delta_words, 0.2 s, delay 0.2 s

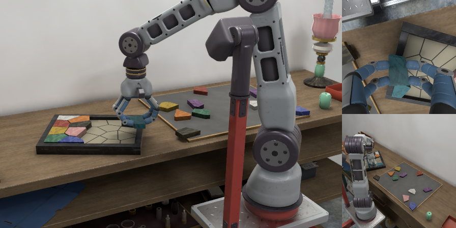R -99 561 1293, 0 100 -1, -96 0 -27, 30, tips 19 -25 130, 18 21 130, -18 27 130, -18 -27 130. Camera 620, 0 38 93, 100 -1 0

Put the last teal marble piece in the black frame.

R left 53 down 1 near 17 cw 18 close 15t500509496i500484492m500486494r500516494
